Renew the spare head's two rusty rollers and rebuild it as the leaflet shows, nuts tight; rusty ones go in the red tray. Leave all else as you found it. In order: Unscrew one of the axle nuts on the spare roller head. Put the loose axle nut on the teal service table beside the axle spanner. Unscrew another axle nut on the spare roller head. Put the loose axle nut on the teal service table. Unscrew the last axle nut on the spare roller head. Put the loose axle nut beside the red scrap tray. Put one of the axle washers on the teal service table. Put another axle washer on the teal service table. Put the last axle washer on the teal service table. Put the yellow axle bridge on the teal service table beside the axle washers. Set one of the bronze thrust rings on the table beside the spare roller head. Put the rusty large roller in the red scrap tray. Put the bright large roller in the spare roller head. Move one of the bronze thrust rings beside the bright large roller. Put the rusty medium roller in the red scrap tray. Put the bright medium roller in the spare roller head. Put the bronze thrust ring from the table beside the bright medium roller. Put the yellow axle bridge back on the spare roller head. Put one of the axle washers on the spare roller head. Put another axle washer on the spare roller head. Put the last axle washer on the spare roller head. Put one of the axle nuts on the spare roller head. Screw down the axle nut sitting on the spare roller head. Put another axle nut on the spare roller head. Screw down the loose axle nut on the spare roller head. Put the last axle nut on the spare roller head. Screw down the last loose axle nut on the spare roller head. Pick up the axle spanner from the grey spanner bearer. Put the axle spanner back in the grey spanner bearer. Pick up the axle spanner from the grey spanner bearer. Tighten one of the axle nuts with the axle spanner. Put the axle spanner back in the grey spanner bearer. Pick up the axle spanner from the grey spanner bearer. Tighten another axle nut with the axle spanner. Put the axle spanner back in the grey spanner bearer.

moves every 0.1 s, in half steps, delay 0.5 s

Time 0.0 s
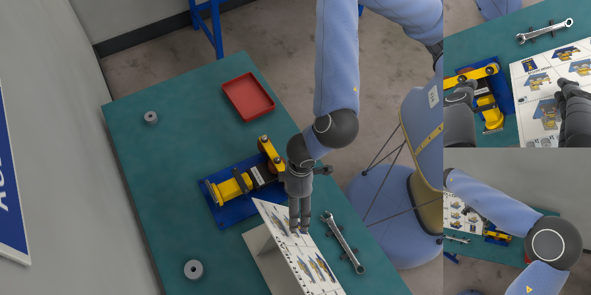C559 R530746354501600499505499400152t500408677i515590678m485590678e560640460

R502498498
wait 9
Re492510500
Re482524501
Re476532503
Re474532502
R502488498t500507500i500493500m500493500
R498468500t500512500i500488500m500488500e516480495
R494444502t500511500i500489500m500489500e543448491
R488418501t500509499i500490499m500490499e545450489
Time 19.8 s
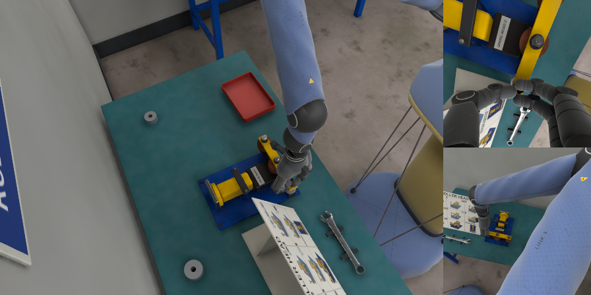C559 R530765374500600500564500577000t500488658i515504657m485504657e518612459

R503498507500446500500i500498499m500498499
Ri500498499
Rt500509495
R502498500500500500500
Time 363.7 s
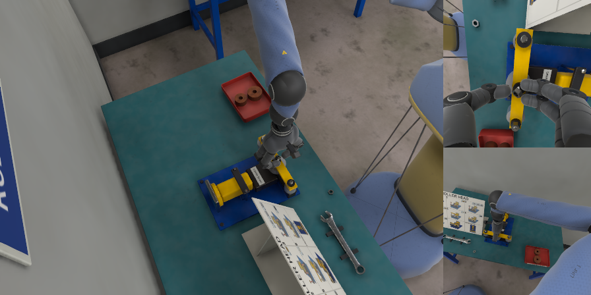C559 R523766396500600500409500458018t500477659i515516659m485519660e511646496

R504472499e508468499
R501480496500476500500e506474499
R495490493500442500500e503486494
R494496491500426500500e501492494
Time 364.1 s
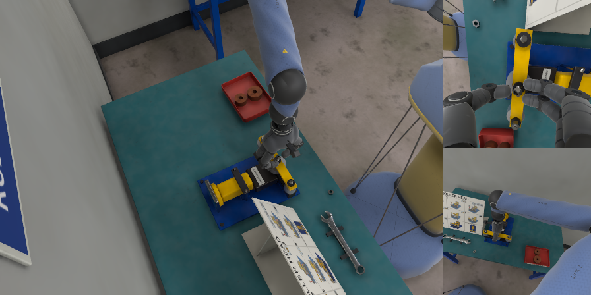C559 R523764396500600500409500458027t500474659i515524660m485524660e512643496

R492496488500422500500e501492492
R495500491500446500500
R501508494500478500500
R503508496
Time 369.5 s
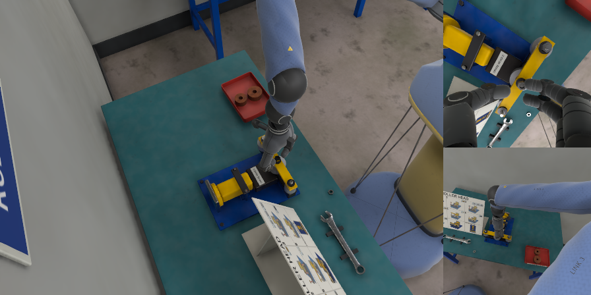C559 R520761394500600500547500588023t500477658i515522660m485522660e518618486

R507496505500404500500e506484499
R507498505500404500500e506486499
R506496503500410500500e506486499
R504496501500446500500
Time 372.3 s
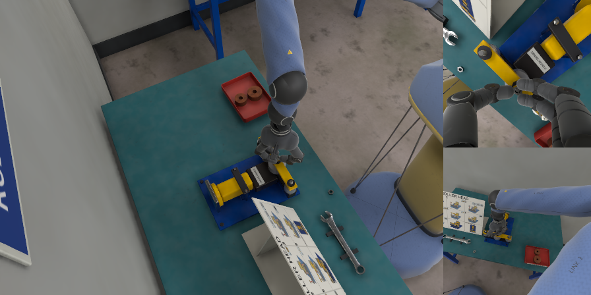C559 R522765395500600500416500554003t500484657i515508659m485511660e516624488

R500500498500592500500
R500500498500592500500
R500500498500594500500t500502499i500498499m500494498e496518510
R500500498500594500500t500503499
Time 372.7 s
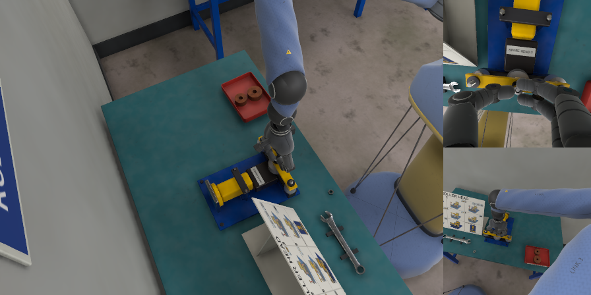C559 R522765395500600500472500596003t500484657i515508659m485511661e515628490

R500500498500594500500m500494497
R502500498500594500500t500504498i500497498e497520508
R502500498502594500500i500496498m500493496
R502500498502594500500t500506498i500495498m500491496
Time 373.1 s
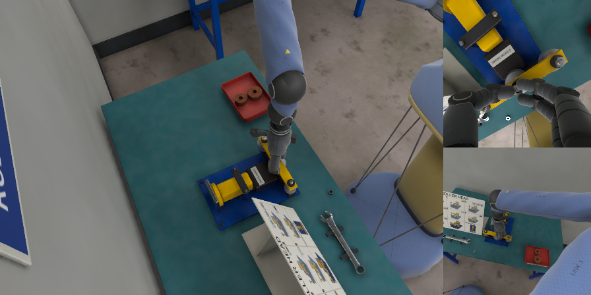C559 R522765395500600500543500591003t500485657i515508659m485511660e514631492

R502500498500594500500e496520510
R502500498500592500500e499504504
R502500498500590500500e501496504
R502500498500590500500
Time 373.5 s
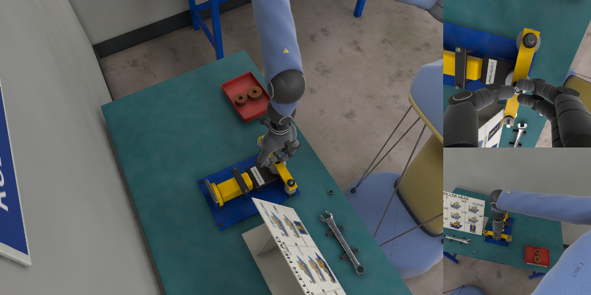C559 R521765395500600500592500540003t500485657i515508659m485511661e513634493

R502500498500592500500e499514508
R502500498500594500500
R502500498500594500500
R502500498500594500500e497520504
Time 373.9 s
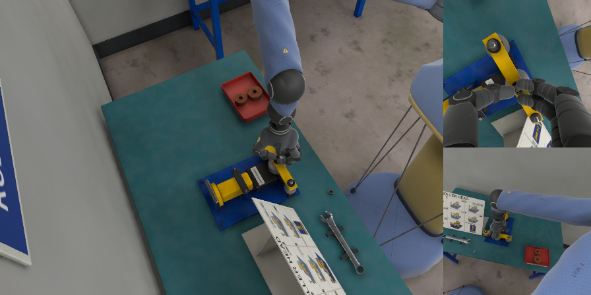C559 R522765396500600500595500470002t500485658i515508660m485511661e513635494

R502500498500594500500
R503500496500594500500e497518504
R503500496500594500500
R503500496500594500500e497518504
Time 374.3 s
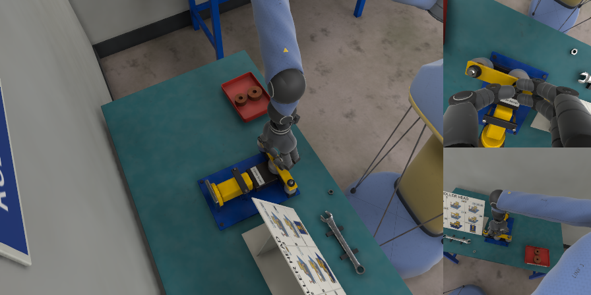C559 R522765396500600500552500415002t500485658i515507660m485511661e513639495

R503500496500594500500
R503500496500594500500e498514510
R503500496500590500500t500505498i500496498m500493497
R503500496500558500500t500502499i500499499m500497499
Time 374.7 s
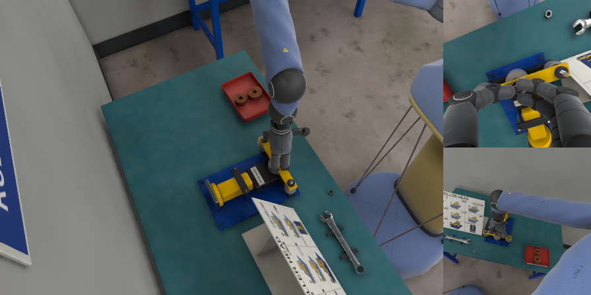C559 R522765396500600500483500402002t500485658i515507660m485511661e512641496

R503500496500524500500t500499500i500501500m500501500
R502500498500508500500t500498500i500502500m500502500
Rt500496500i500504500m500504500
R502500498500500500500t500495500i500506500m500505500
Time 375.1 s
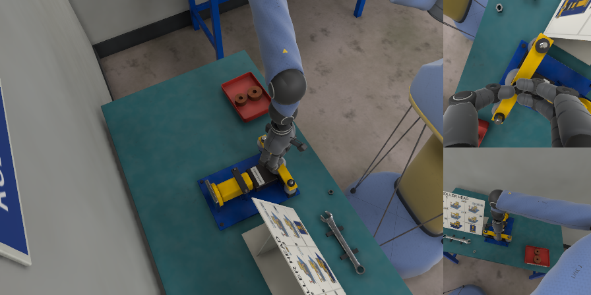C559 R522765396500600500422500438002t500485658i515507660m485511661e512644496

Rt500494500i500511500m500509499
Rt500498500m500506499
Rt500500501i500506501
R502498498500496500500
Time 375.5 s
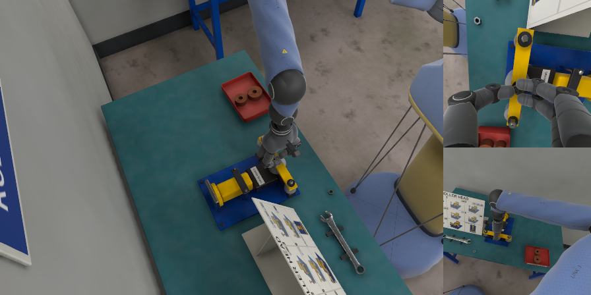C559 R522765396500600500411500455004t500483658i515508659m485512661e511645496

R502498500500466500500m500499500e502496502
R502498500500430500500m500499500
R502496500500412500500e503490505
R502496500500410500500
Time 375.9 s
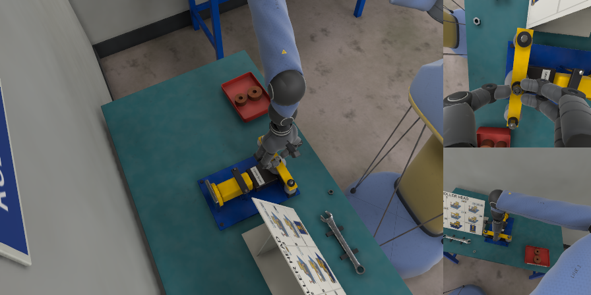C559 R522766395500600500411500454018t500478658i515518660m485519660e511645496

R502496500500410502500e504490503
R502498500500410500500
R502498498500410500500e502490500
R500496498500410500500
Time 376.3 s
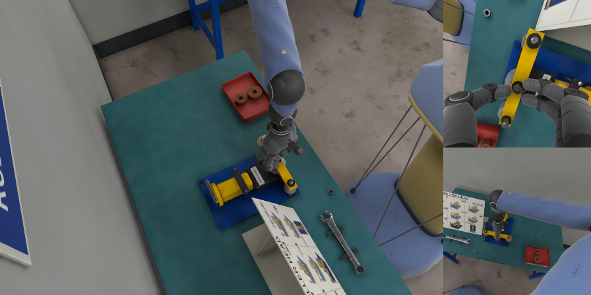C559 R522766396500600500433500426017t500479659i515519660m485519660e512643496

R500496498500410500500e502490500
R502498500500410500500
R502498498500410502500e502490498
R502498498500410502500
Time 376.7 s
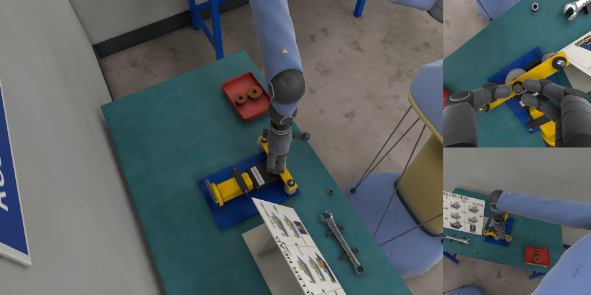C559 R522766396500600500496500400017t500479659i515519660m485519660e512640495

R500496498500410500500e503490494
R500496498500410500500
R503498496500410500500e503488496
R502498498500410500500
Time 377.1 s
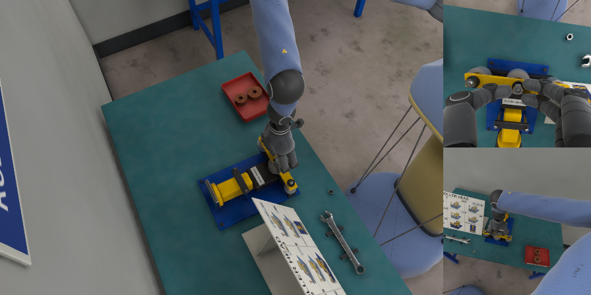C559 R522766396500600500561500421017t500479659i515519660m485519660e513637495

R503496496500410500500e503488494
R502496498500410502500
R502498498500410502500e503488496
R504498499500410500500
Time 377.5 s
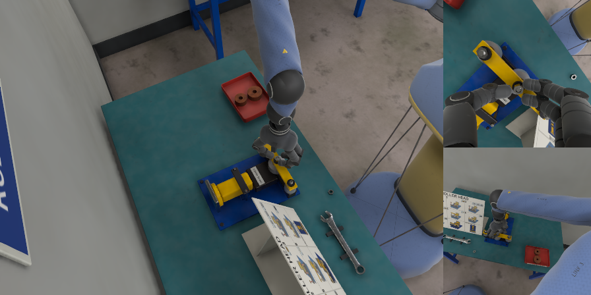C559 R521766396500600500598500478017t500479659i515519660m485519660e513634493

R505498497500410500500e503488494
R504498499500410500500
R504496499500410500500
R505496497500410500500e503486494
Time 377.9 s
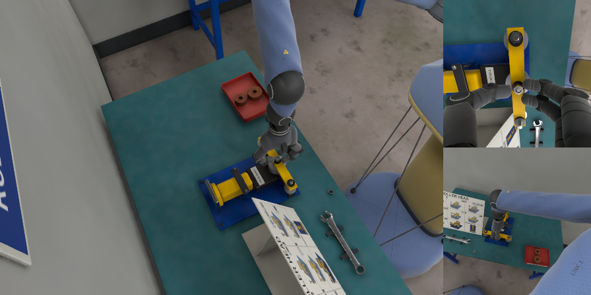C559 R521766395500600500589500546017t500479659i515519660m485519660e514631491

R505498497500410500500
R502498498500410502500e503486494
R502496500500410502500
R504496501500410500500e505486497
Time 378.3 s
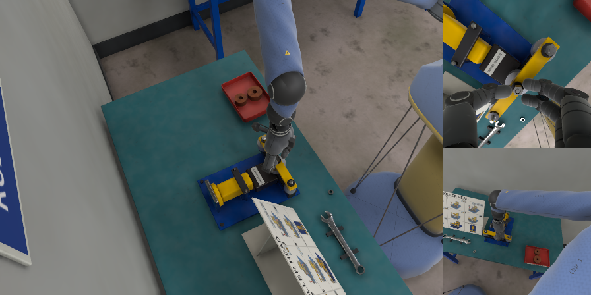C559 R521766395500600500539500592017t500479659i515519660m485519660e515628490

R506498501500412500500
R504498499500416500500t500504500i500496500m500496500
R504498499500444500500t500505500i500495500m500495500
R502498498500476500500t500505500i500495500m500495500e496514510
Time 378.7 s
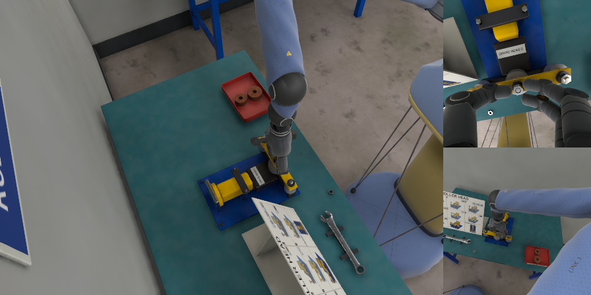C559 R522766395500600500470500595017t500479659i515519660m485519660e516624487

R502496498500492500500t500504500i500495500m500495500e493524515
Rt500499500i500495500m500495500e493526515
R502498498500498500500i500495500m500495500
R502500500500500500500i500495500m500495500
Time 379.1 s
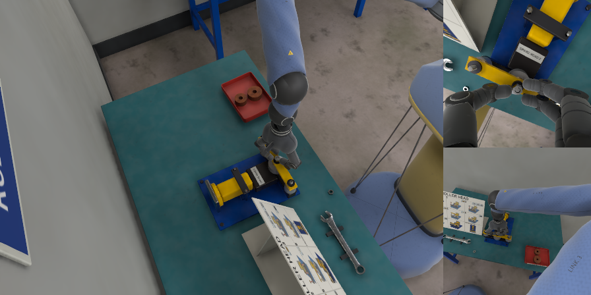C559 R522766395500600500419500559014t500481659i515517660m485517660e516621486

R502498498500532500500t500502499i500499499m500499499
R503498496500570500500t500505498i500499498m500499498
R503498496500588500500m500498497
R500498498500592500500t500506497i500497498m500495497e497518508
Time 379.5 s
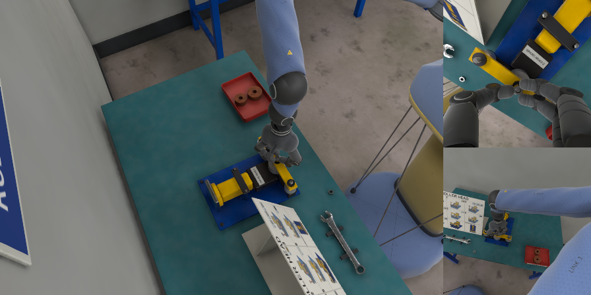C559 R522765395500600500415500553006t500483659i515511660m485511660e515625488

R500498498502592500500
R500498498502592500500
R500498498500592500500t500506498i500496499m500494497e496522510
R500498500500590502500t500506497i500496498m500493496
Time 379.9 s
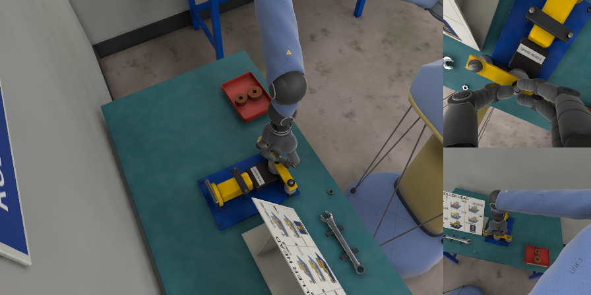C559 R522766395500600500438500579004t500484658i515510660m485511661e514628490

R500498500500590500500t500507497i500495498e498518512
R500500500500592500500
R500498500500592500500
R500498500500590500500e498516510
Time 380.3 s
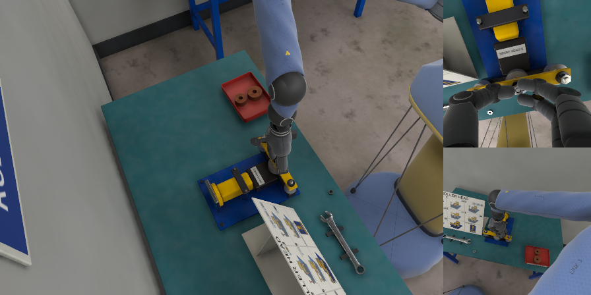C559 R522766395500600500505500600003t500485658i515510659m485511660e514631491

R502500500500590500500m500491495
R502500500500588500500e500508502
R502500500500588500500e502498502
R502500500500590500500
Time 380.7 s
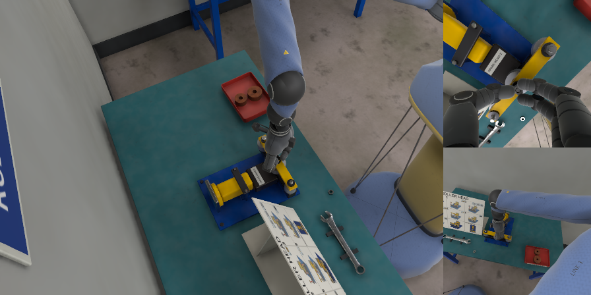C559 R521766395500600500568500573003t500485658i515510660m485511661e513635493

R502500500500590500500e499516508
R504500501500592500500
R504500499500592500500
R504500499500590500500e497518504
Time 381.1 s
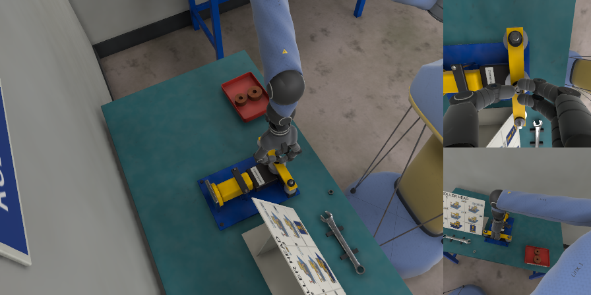C559 R521766395500600500599500513003t500485658i515510660m485511661e513636494

R504500499500592500500
R504500499500592500500e499514506
R504500499500590500500
R504500499500590500500
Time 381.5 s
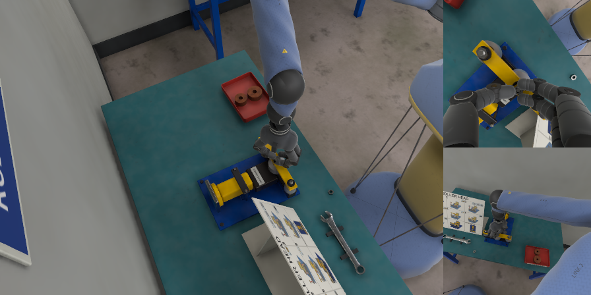C559 R521766396500600499584500446003t500485658i515510660m485511661e513639495

R505500497500592500500e497518504
R505500497500592500500
R503500496500590500500e499512508
R503500496500590500500
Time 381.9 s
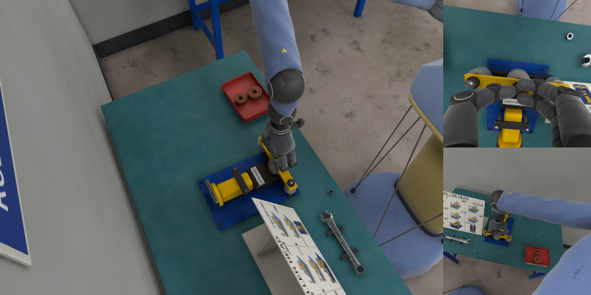C559 R522766396500600500529500404003t500485659i515510660m485511661e512641496

R503500496500592500500
R503500496500590500500t500506497i500496498m500493496e497514504
R503500496500560500500t500503499i500498499m500497498e500500500
R503500496500526500500t500499500i500501500m500501500e502488500
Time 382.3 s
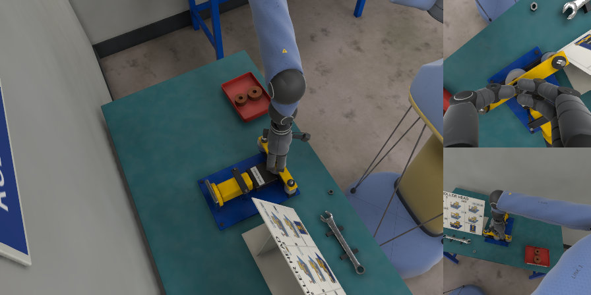C559 R522766396500600500460500408003t500485658i515510660m485511661e512644497

R503498496500508500500t500498500i500502500m500502500e503484496
R502498498500502500500t500496500i500504500m500504500e504480499
R502498498500502500500t500495500i500505500m500505500e504486503
Rt500494500i500508500m500507500
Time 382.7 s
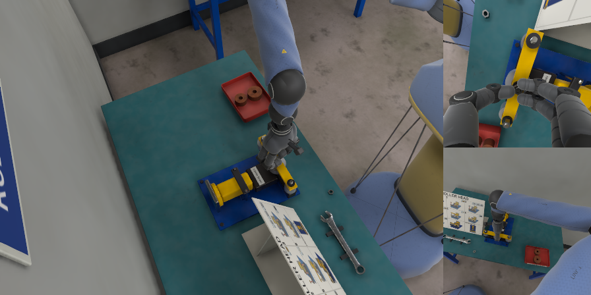C559 R522766396500600500412500452003t500485659i515509660m485511661e511645496

Rt500497500
Rt500499500
R502498498500496500500t500501500
R502498498500468500500m500500499
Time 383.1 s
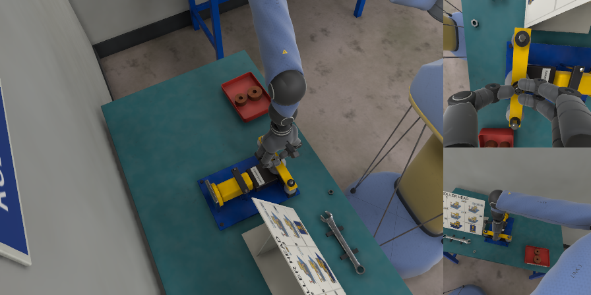C559 R522766396500600500409500459008t500482658i515512660m485513661e512641495

R502498500500430500500t500501500
R502498500500412500500e502492502
R502498500500408500500
R502496500500408502500e504486501
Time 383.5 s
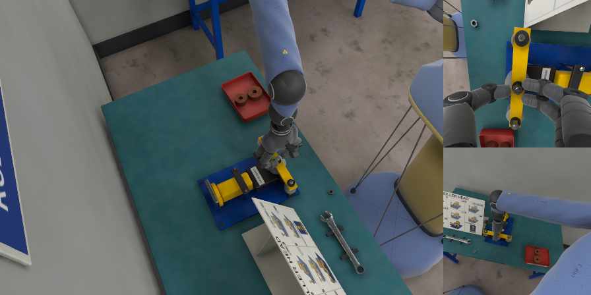C559 R522766396500600500409500459018t500478658i515519660m485519661e512641495

R502498500500408502500
R502496498500408500500e504486499
R502498498500408500500
R500496498500408500500
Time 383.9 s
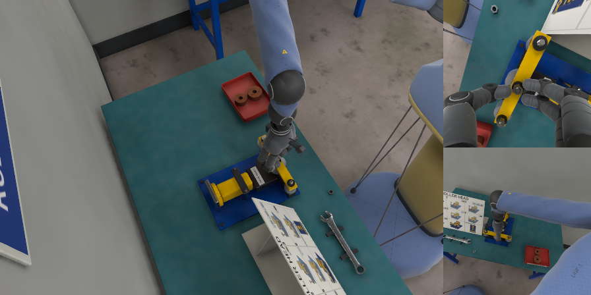C559 R522766396500600500442500419017t500479658i515519660m485519660e512639495

R500498500500408500500e503490496
R500498500500408500500
R502496498500408502500e503488494
R502498498500408502500
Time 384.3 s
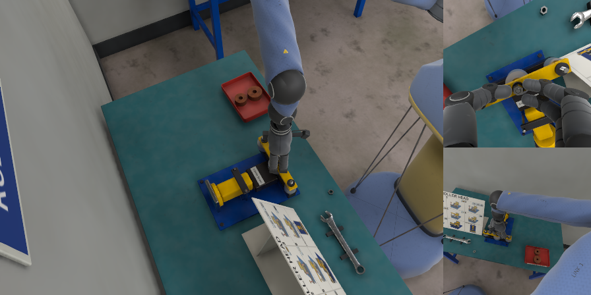C559 R522766396500600500509500400017t500479658i515519660m485519660e513636494

R502498498500408500500e503488494
R503498496500408500500
R501496496500408500500e503486492
R502496498500408500500
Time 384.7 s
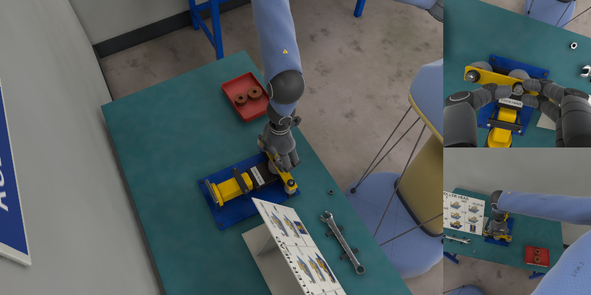C559 R521766396501600500572499431017t500479658i515519660m485519660e514633493

R503496496500408502500
R502498498500408502500e503486492
R502498498500408500500
R505496497500408500500e503486492
